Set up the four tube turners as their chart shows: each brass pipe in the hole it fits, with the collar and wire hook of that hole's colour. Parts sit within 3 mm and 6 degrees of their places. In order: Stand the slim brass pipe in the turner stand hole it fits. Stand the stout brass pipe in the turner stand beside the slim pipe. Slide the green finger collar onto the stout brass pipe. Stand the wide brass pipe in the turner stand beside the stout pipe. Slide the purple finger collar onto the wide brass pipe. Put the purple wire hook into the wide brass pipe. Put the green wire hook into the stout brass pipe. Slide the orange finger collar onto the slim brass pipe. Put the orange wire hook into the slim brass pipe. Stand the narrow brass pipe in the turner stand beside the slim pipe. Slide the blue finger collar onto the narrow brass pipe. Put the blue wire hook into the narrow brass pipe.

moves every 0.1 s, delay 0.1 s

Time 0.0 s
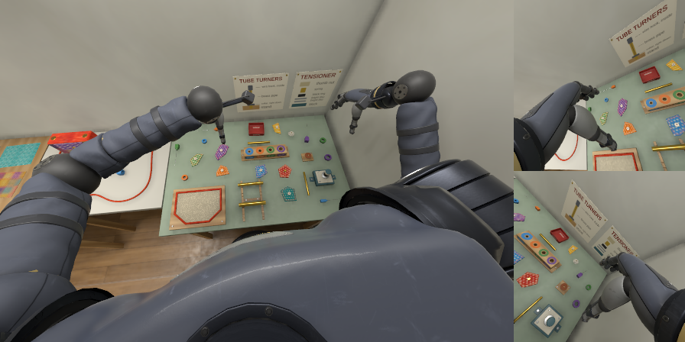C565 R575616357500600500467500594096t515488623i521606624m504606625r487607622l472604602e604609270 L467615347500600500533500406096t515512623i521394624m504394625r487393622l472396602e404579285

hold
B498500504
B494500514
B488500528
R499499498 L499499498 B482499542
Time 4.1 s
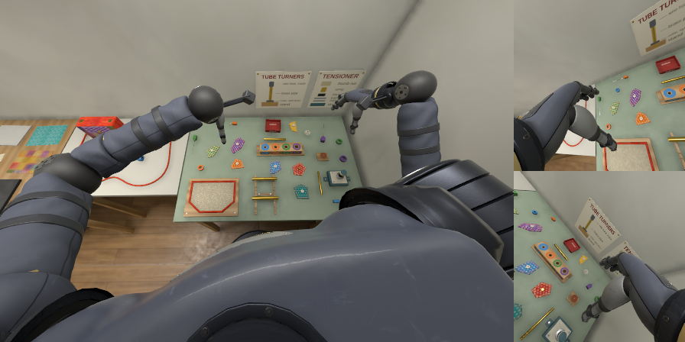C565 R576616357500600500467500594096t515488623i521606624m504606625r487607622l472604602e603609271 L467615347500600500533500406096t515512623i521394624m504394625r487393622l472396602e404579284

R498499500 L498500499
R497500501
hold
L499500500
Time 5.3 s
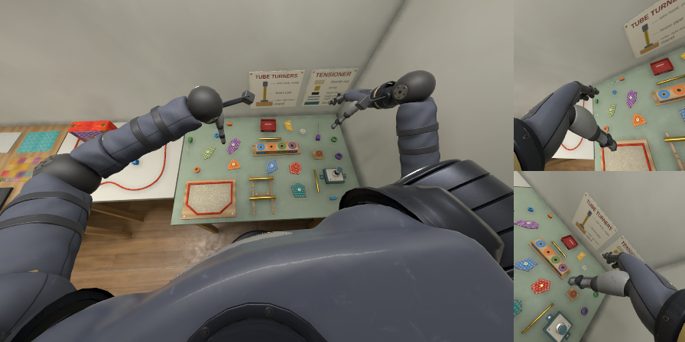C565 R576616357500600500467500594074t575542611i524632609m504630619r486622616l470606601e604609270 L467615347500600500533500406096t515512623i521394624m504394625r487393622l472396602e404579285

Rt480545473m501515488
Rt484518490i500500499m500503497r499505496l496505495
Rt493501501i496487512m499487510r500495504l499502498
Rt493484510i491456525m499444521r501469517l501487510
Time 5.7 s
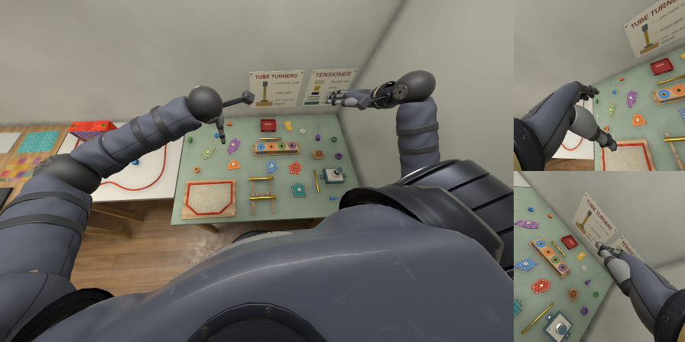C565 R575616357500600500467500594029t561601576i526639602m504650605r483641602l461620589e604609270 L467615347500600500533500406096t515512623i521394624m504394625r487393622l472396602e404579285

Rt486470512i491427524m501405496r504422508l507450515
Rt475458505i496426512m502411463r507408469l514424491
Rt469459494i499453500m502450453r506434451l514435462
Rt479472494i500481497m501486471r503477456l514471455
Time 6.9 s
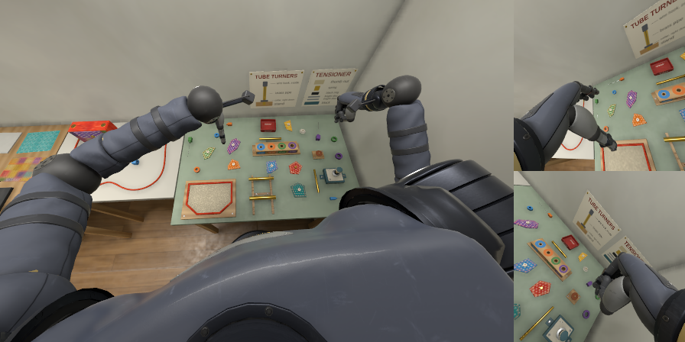C565 R572622360500600500467500594000t521544580i518546624m506543574r490540566l478539560e602610271 L467615347500600500533500406096t515512623i521394624m504394625r487393622l472396602e404579285

R479538521
R477542522
R477543522501501500500
R477543523
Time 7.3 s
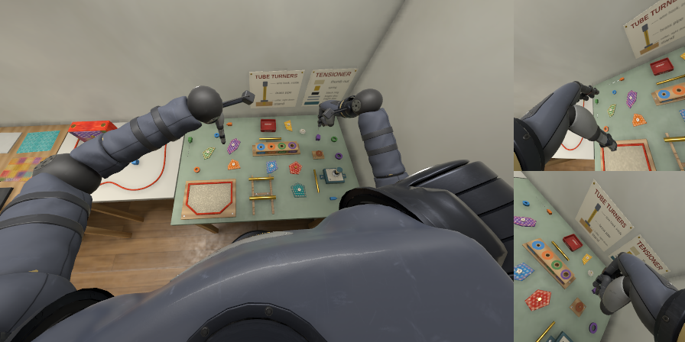C565 R563639369500600499468501595000t521544580i518548625m506543574r490540566l478539560e596614274 L467615347500600500533500406096t515512623i521394624m504394625r487393622l472396602e404579285

R476543523501501500500
R476544523
R476544523501501500500
R476543523
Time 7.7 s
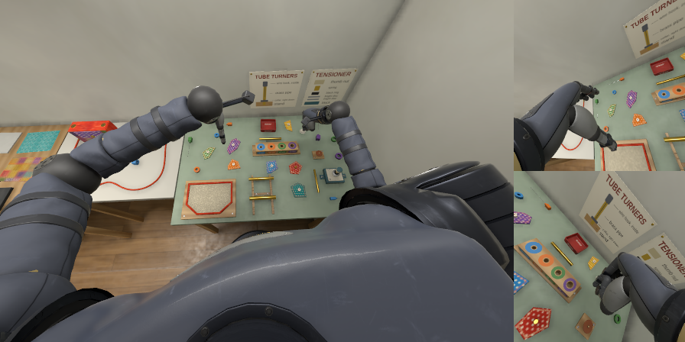C565 R553658379500600500469500595000t521544580i518548625m506543574r490540566l478539560e585618280 L467615347500600500533500406096t515512623i521394624m504394625r487393622l472396602e404579285

R477543523500501500500
R478542522500501500500
R479539521501501500500
R482533518
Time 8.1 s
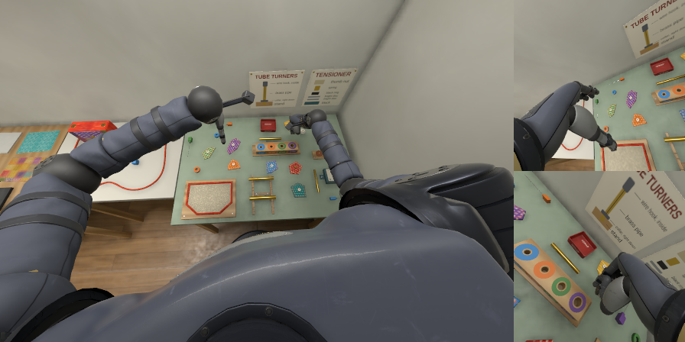C565 R543676389500600499470501595000t521544580i518548625m506543574r490540566l478539560e573620289 L467615347500600500533500406096t515512623i521394624m504394625r487393622l472396602e404579285

R486526514501501500500
R490517509
R494510505
R498505502
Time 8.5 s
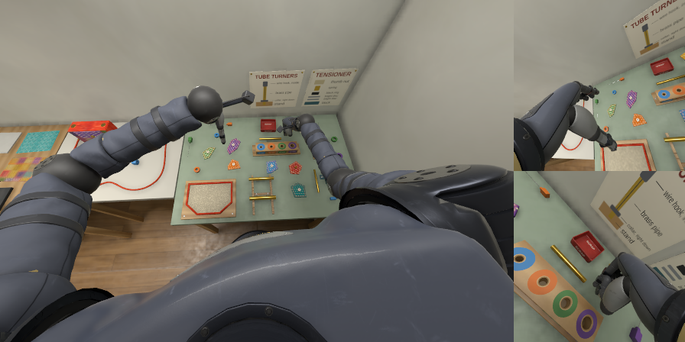C565 R538686394500600500471500596000t521544580i518548625m506543574r490540566l478539560e564619296 L467615347500600500533500406096t515512623i521394624m504394625r487393622l472396602e404579285

hold
hold
R500502500
R500506500
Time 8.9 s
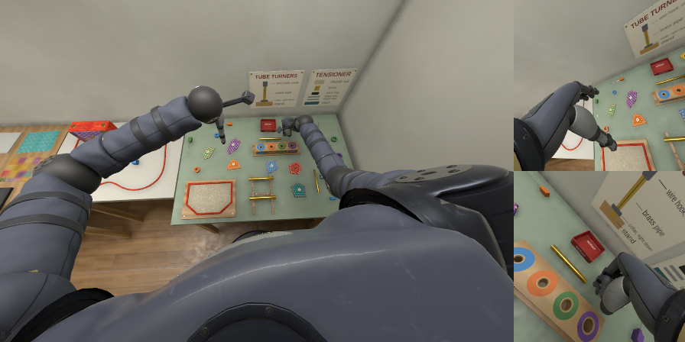C565 R538687395500600500471500596000t521544580i518548625m506543574r490540566l478539560e563619297 L467615347500600500533500406096t515512623i521394624m504394625r487393622l472396602e404579285

R500511501
R499514500
R497514500
R495512500
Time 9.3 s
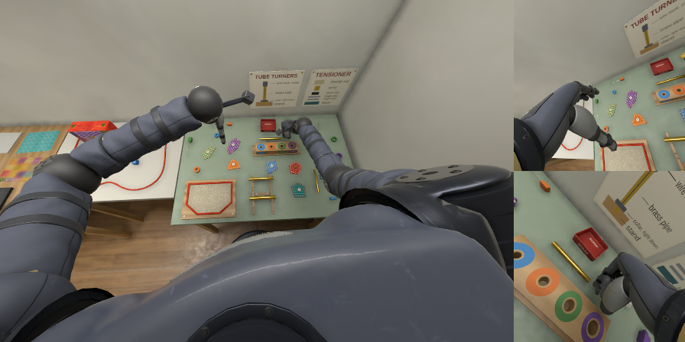C565 R537692395500600500471500596000t521544580i518548625m506543574r490540566l478539560e562618298 L467615347500600500533500406096t515512623i521394624m504394625r487393622l472396602e404579285

R492507500
R489503499
R487501499
R487500499
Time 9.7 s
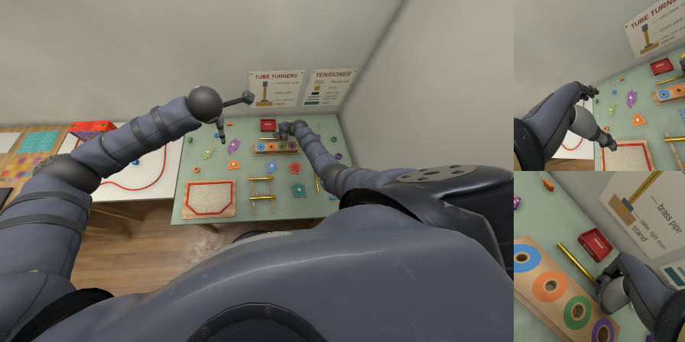C565 R533695395500600500471500596000t521544580i518548625m506543574r490540566l478539560e559618300 L467615347500600500533500406096t515512623i521394624m504394625r487393622l472396602e404579285

R487499499
R487499499
R487500499
R488500499
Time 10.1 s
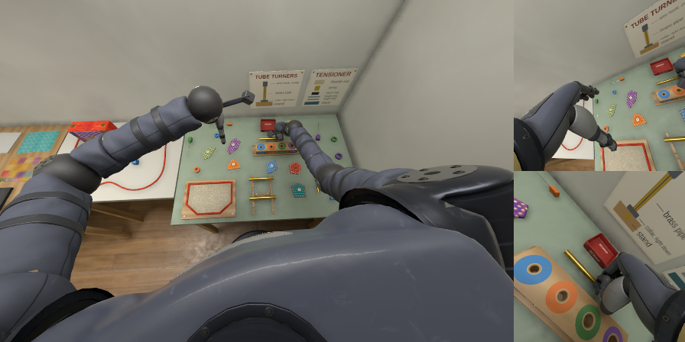C565 R528695394500600500471500596000t521544580i518548625m506543574r490540566l478539560e555618300 L467615347500600500533500406096t515512623i521394624m504394625r487393622l472396602e404579285

R488500499
R488500499
R489500500
R491500500
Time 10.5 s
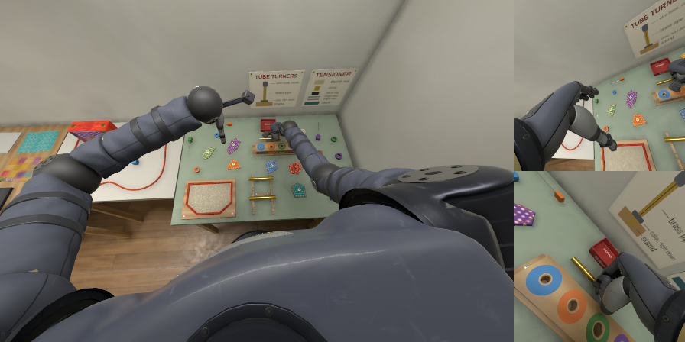C565 R523695394500600500471500596000t521544580i518548625m506543574r490540566l478539560e552618300 L467615347500600500533500406096t515512623i521394624m504394625r487393622l472396602e404579285

R494500499
R496499499
R497497500
R497494500
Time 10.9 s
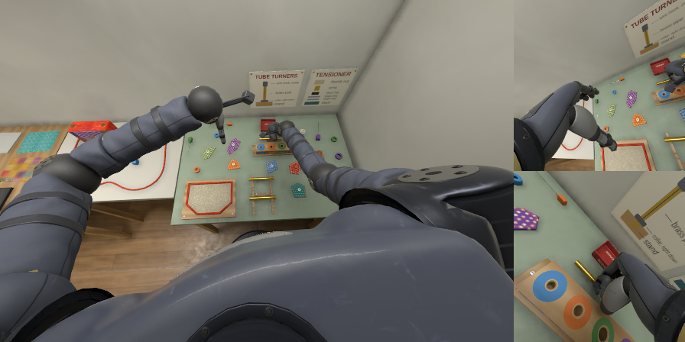C565 R520694394500600500471500596000t521544580i518548625m506543574r490540566l478539560e550618300 L467615347500600500533500406096t515512623i521394624m504394625r487393622l472396602e404579285

R498487500
R500480500
R502476500e513502496
R502476500e514501497
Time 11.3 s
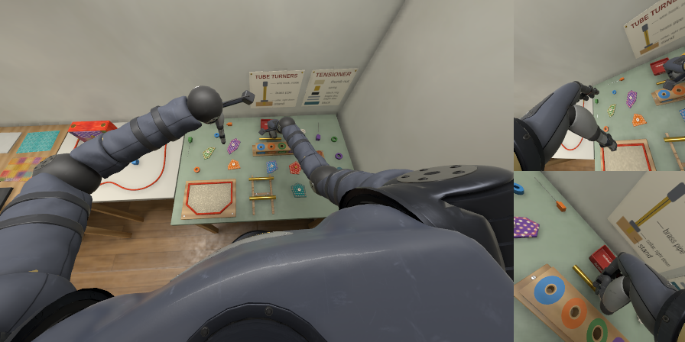C565 R520688394500600500471500596000t521544580i518548625m506543574r490540566l478539560e551619298 L467615347500600500533500406096t515512623i521394624m504394625r487393622l472396602e404579285

R502482499
R501488500
R500494500
hold
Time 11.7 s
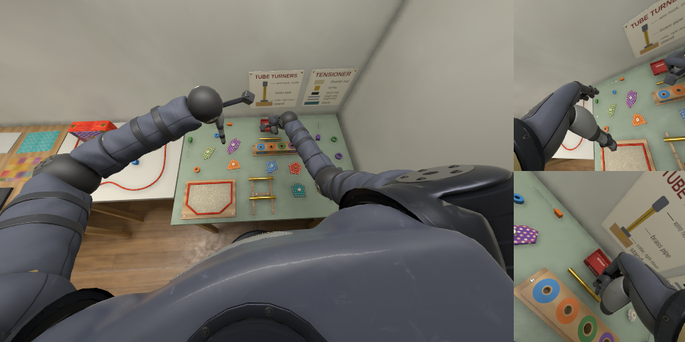C565 R520681394500600500471500596000t521544580i518548625m506543574r490540566l478539560e555619297 L467615347500600500533500406096t515512623i521394624m504394625r487393622l472396602e404579285

hold
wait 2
R500499500 L500502500
Re501505500 L500505500e500505500
Re501509500 L500508500e500509500
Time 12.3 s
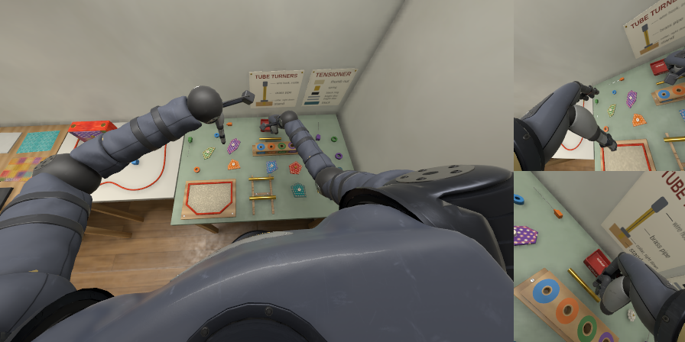C565 R520681394500600500471500596000t521544580i518548625m506543574r490540566l478539560e555619297 L467616347500600500533500406096t515512623i521394624m504394625r487393622l472396602e404579285

R500500500e502513499 L500511500e500512500
Re503515500 L500514500e500514500
Re503517500 L500517499e500517500
R500499500e503518500 L500518500e500518500
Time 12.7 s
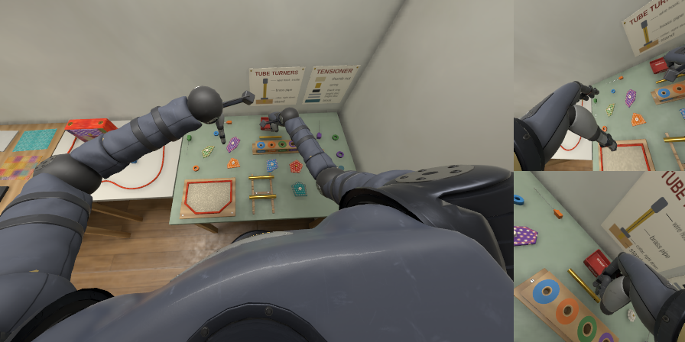C565 R520676394500600500471500596000t521544580i518548625m506543574r490540566l478539560e556619297 L467616347500600500533500406096t515512623i521394624m504394625r487393622l472396602e404580285

Re503519501 L500519500e500519500
Re503520501 L500520500e500520500
Re503520502 L500520500e500521500
Re503520502 L500520500e500521500
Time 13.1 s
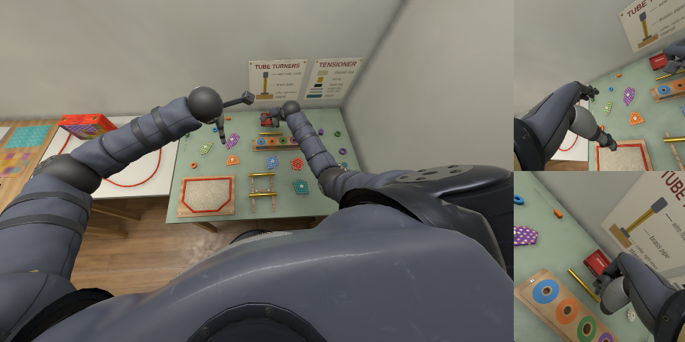C565 R520667394500600500471500596000t521544580i518548625m506543574r490540566l478539560e558619297 L467616347500600500533500406096t515512623i521394624m504394625r487393622l472396602e404580285

Re502518503 L500519499e500520500
R500500500e501516503 L500517499e500517500
Re501514503 L500515500e500515500
Re501512503 L500513500e500513500
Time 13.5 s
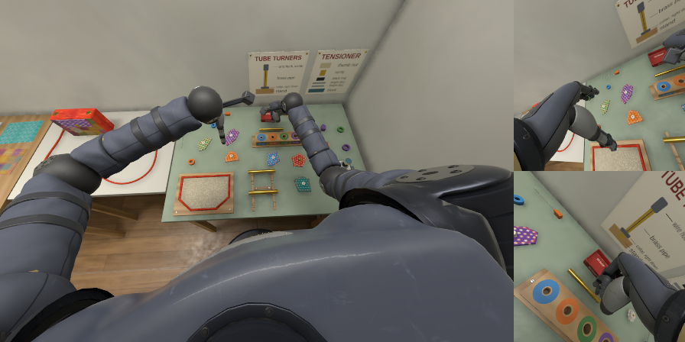C565 R520659394500600500471500596000t521544580i518548625m506543574r490540566l478539560e559619298 L467615347500600500533500406096t515512623i521394624m504394625r487393622l472396602e404579285

Re501509502 L500509500e500510500
R500500500 L500506500e500506500
hold
hold
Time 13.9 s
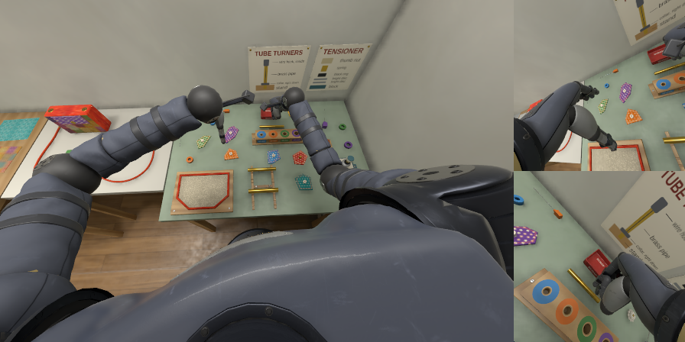C565 R520654394500600500471500596000t521544580i518548625m506543574r490540566l478539560e559618299 L467615347500600500533500406096t515512623i521394624m504394625r487393622l472396602e404579285

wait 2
Rt500500501i499502501
Rt500500513i498514503
Rt497486535i497534504
Rt495459542i497549500l501500500
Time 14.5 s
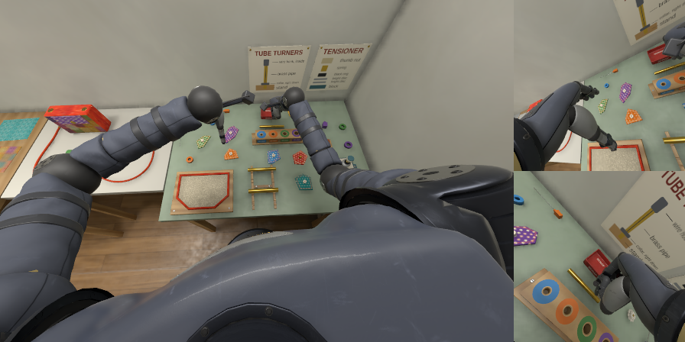C565 R520654394500600500471500596000t521544588i517553626m506543574r490540566l478539560e559618299 L467615347500600500533500406096t515512623i521394624m504394625r487393622l472396602e404579285

Rt495447529i499546497
Rt497460510i500530495
Rt499479499
Rt499492498
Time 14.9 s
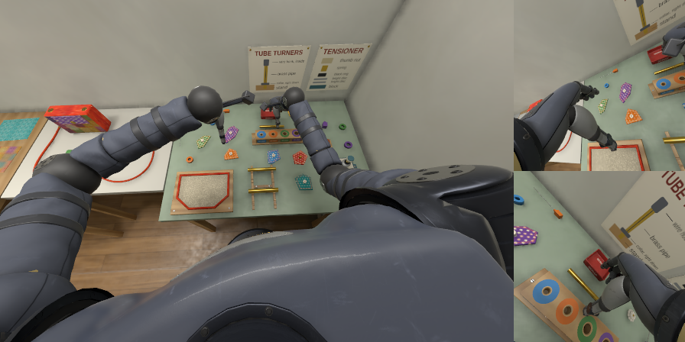C565 R520654394500600500471500596064t516494625i515603625m506543574r490540566l478539560e559618299 L467615347500600500533500406096t515512623i521394624m504394625r487393622l472396602e404579285

hold
Rt500503501i500495502
R499500500500501500500t500513501i500485502
R498499500t500515500i500484499
R496497500500501500500i500488496
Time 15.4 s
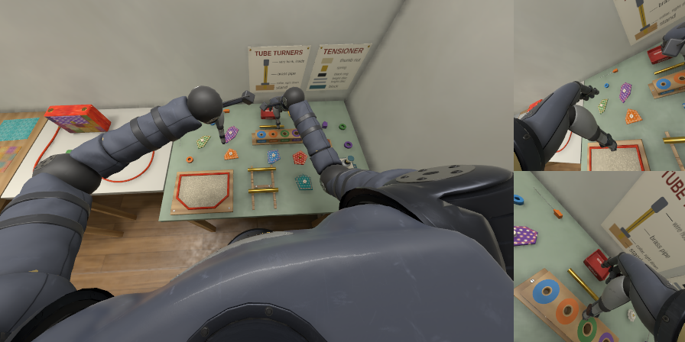C565 R520654394500600500471500596063t515493624i515599625m506543574r490540566l478539560e559618299 L467615347500600500533500406096t515512623i521394624m504394625r487393622l472396602e404579285

R495496501500502500500t500507494i500490486
R493495501500503500500t501510488i501489484
R491494501500503500500t501511484i502490487
R489493501500503500500t501510487i502490494
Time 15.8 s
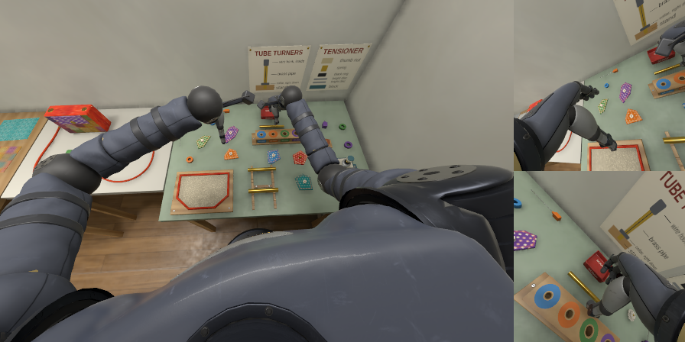C565 R518653394500600500474500597038t515509619i515580613m506543574r490540566l478539560e557618299 L467615347500600500533500406096t515512623i521394624m504394625r487393622l472396602e404579285

R489493501500503500500t501511493i501490499
R489494501500503500500t501510497
R490495501500504500500t501510499i500495500e496498505
R491498501500504500500t500501500i500499500e500497505
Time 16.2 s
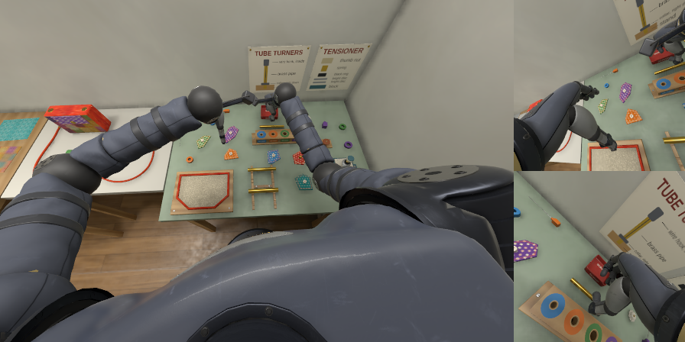C565 R513650395500600500479500598019t517522607i517569608m506543574r490540566l478539560e553618301 L467615347500600500533500406096t515512623i521394624m504394625r487393622l472396602e404579285

R494501501500503500500t500502499i501493497m500500498r500500499l501501498e501498504
R495505500500503500500t500499500i500498500m500501500r500500501l501500500e498499502
R496508500500504500500t500503500
R497510500500504500500t500504499i500496499m500500501r500501500l500499500
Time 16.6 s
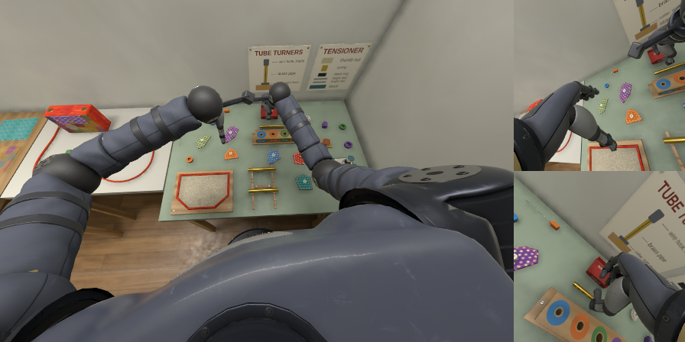C565 R510650395500600500484500599012t517526606i518564606m506543573r490540565l479539559e552617302 L467615347500600500533500406096t515512623i521394624m504394625r487393622l472396602e404579285

R498512499500503500500t500500501i500500501e501500500
R499513499500503500500t500500501e504499501
R500513500500504500500t500500501l500501500e503499501
R499513500500504500500i500501500r500499501
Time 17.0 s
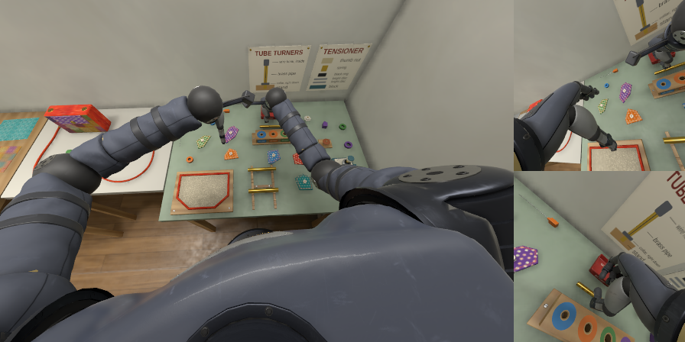C565 R509655395500600500489500599011t517528606i518564608m506543574r490541565l479538559e552617302 L467615347500600500533500406096t515512623i521394624m504394625r487393622l472396602e405579285

R499513500500503500500
R498513500500503500500
R498512500500503500500e501500501
R499510500500503500500e504498503
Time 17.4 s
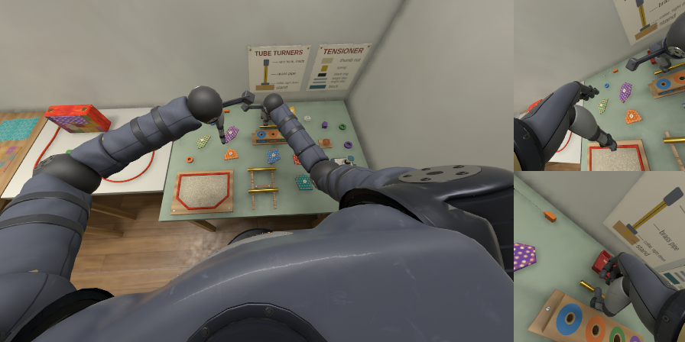C565 R509661395500600500494500600010t517529607i518565608m506543574r490540566l478539559e551617302 L467615347500600500533500406096t515512623i521394624m504394625r487393622l472396602e404579285

R500508500500503500500e504498503
R500506500
R500504500500501500500
hold
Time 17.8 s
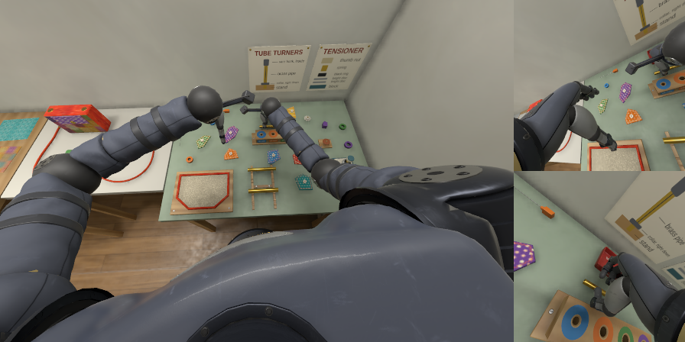C565 R508665395500600499498501600010t517529607i518565608m506543574r490540566l478539559e552616303 L467615347500600500533500406096t515512623i521394624m504394625r487393622l472396602e404579285

R499501500
hold
R500500500
hold
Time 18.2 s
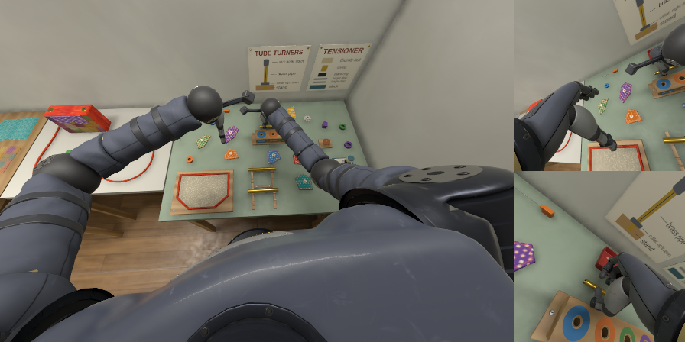C565 R508665396500600499499501600010t517529607i518565608m506543574r490540566l478539559e552616303 L467615347500600500533500406096t515512623i521394624m504394625r487393622l472396602e404579285

R500503500
R500507500
R500513500
R500516500501500500500
R501518498
